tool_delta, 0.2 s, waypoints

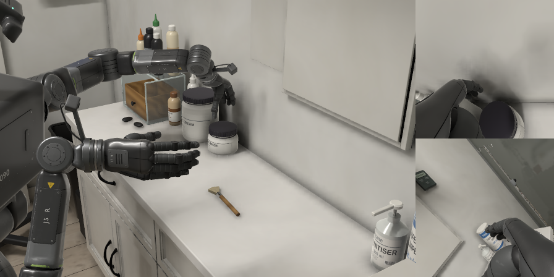R -71 447 922, 74 13 66, 67 -10 -73, 96, tips 15 -12 123, 21 106 124, 4 106 125, -13 107 122, -28 104 102. L 45 654 1591, 7 100 -3, -47 0 -88, 96, tips 15 17 121, 21 -111 121, 4 -111 123, -13 -112 119, -28 -109 99. Camera 811, 0 43 90, 100 1 0

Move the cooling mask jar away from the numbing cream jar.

R500500501500500500500 L495487514500492502500i500499500m500500501r500500499
